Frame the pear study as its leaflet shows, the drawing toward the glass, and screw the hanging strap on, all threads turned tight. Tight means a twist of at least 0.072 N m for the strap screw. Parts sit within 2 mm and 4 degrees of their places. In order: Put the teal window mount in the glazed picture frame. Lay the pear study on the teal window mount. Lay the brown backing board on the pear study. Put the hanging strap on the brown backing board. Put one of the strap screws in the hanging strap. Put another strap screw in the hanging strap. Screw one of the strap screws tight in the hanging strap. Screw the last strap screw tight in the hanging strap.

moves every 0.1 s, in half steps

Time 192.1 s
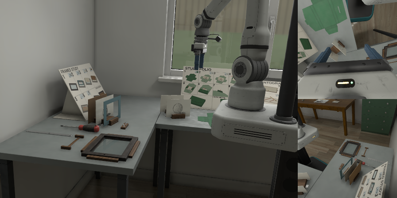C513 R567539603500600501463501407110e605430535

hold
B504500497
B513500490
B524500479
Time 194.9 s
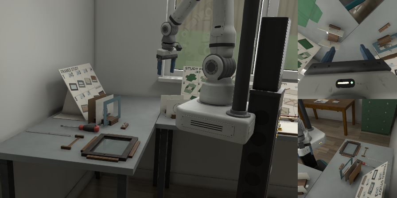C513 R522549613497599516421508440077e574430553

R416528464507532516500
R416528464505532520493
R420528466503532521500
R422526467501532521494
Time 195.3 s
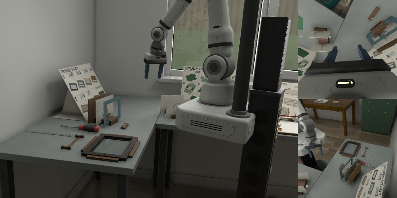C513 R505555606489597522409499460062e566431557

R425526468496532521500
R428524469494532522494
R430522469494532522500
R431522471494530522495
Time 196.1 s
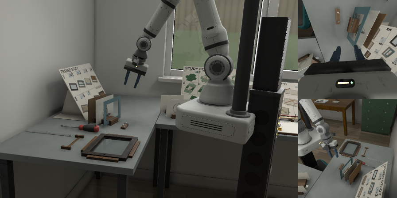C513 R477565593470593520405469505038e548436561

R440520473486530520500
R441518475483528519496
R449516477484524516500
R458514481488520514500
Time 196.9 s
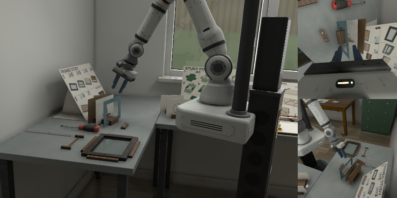C513 R462569587460590516416457533033e536440561

hold
hold
hold
R496504500500500493500
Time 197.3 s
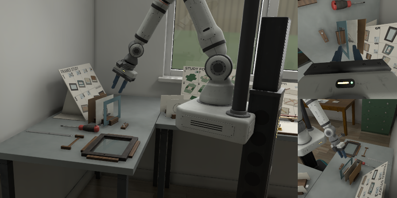C513 R462569587460590516416457533033e536440561

R491510501501500483500
R487516501499500475500
R484518500496502470500
R481518500492502467500
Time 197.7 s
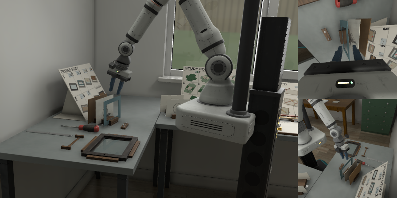C513 R459573587478596515410474534033e530444562

R479520496488502468500
R483518494483500471500
R485518495480500475500
R488524496484500481500
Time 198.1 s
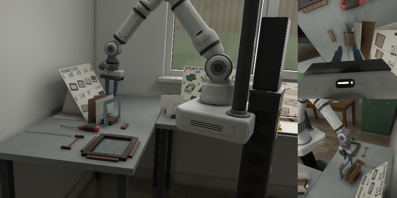C513 R455577586498600503407497536033e520451565

R492534498491502489500
R499540498
R500536500
R500522500
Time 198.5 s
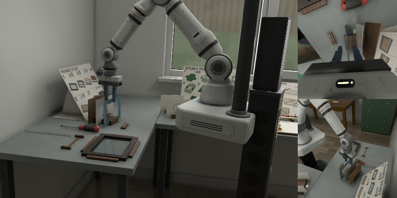C513 R454584586501600501407501537033e514456567

R500508500
hold
R500498500498500501467
R500500500
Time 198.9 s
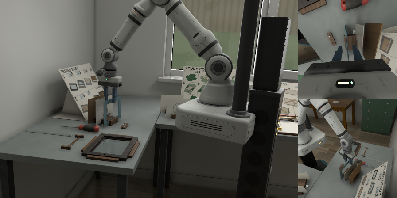C513 R454585586500600500407500537030e513457568

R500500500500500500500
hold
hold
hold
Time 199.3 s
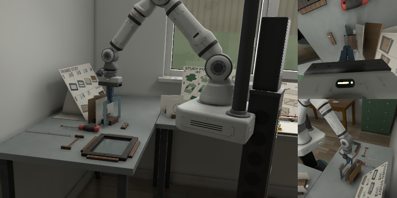C513 R454585586501600500407500537002e513457568

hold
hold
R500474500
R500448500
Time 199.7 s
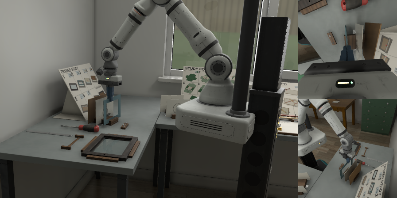C513 R454582586501600500407501537001e514456568

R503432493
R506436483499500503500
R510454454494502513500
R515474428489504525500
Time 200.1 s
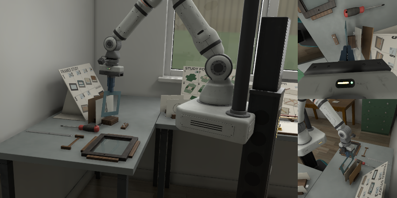C513 R456570580494600498407495538001e522448564

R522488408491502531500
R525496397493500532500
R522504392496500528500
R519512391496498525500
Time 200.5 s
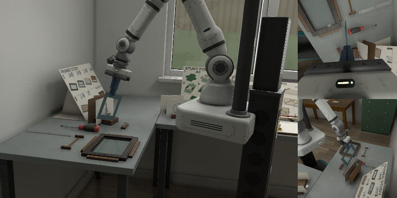C513 R460570561475597494410479538001e533441555

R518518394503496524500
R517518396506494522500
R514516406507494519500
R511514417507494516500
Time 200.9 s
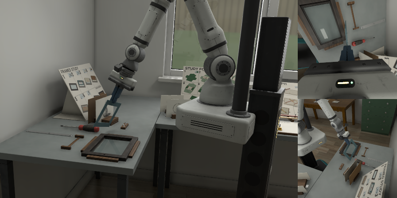C513 R463574538458591497414462533001e534440545

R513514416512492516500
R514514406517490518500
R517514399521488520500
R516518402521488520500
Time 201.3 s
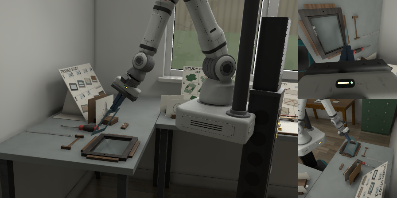C513 R466577518447585505418447521001e533443532

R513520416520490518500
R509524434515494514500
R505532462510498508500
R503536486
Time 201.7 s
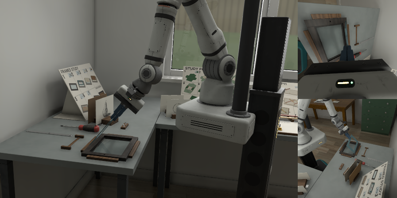C513 R468583506439579511422438513001e530448517

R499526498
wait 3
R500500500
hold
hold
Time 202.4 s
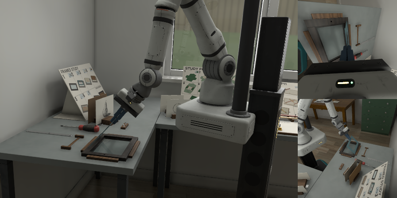C513 R468586506439579511422438513001e527451515

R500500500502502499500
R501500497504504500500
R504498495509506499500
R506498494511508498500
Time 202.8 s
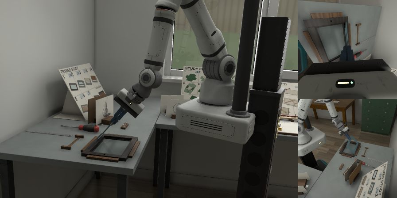C513 R468586506440578515422438513001e528451513

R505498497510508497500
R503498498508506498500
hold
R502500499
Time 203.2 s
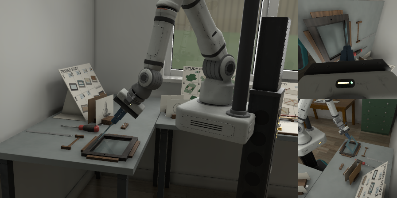C513 R469585505442578522422439513001e528452511

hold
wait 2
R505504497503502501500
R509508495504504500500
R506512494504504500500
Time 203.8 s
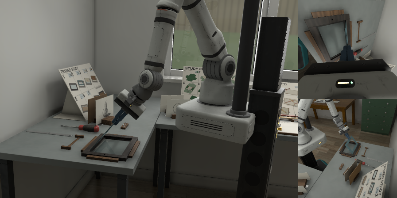C513 R470586504442578524422439513001e528453509

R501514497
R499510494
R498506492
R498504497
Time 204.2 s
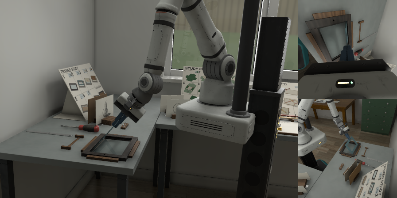C513 R470588503443578526422438513001e527455507

R498506504497496499500
R494506506496496500500
R494504506496498500513
hold
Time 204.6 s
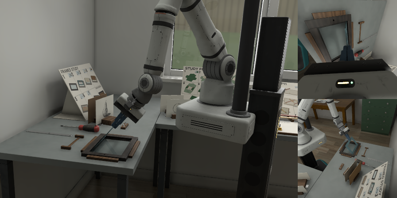C513 R469589504442578523422439513001e526455508

hold
R498502501
R500500500500500500508
R497504502
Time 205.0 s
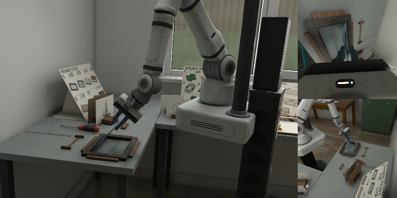C513 R469590504442578523422439513022e525455508

R494510501498498501506
R495516499494494501500
R502520496488490503504
R511528496485490502500
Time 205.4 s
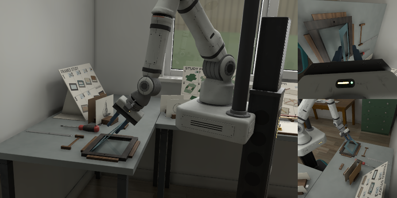C513 R468593504440579517422438513032e523457508

R518534494489492502500
R518542494494494501500
R520546495
R518542499
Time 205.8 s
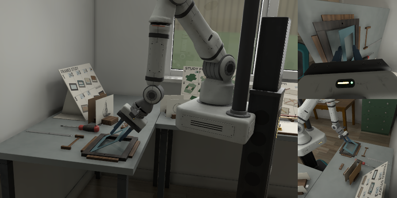C513 R472601503439579510422438513032e518463504

R515534498501500497500
R518522499500500493500
R524512497497500488500
R527502495495500484500
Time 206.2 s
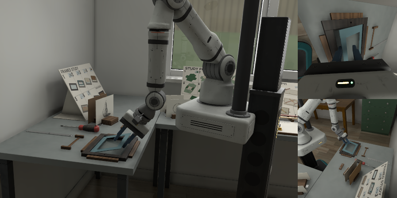C513 R475606502442581510420441513032e517466502

R523496496493500481500
R513488495486502480500
R501478495478502478500
R487472498474504476500
